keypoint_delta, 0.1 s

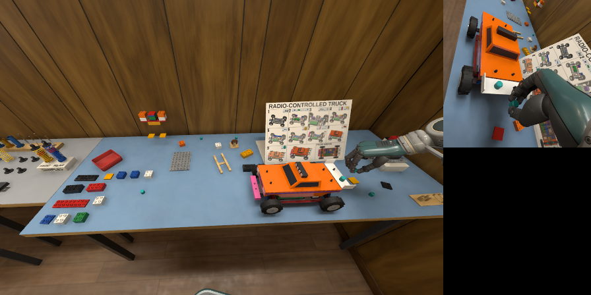R 487 424 346, -6 100 1, -89 -6 45, 7, tips 15 33 124, 24 54 126, 6 57 125, -10 42 56, -22 41 51. Base. Camera 1395, 0 67 74, 100 0 0

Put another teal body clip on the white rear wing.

R470486517491499505502500492t502510496i499493497m500494498r500499500l501499500 B500500500
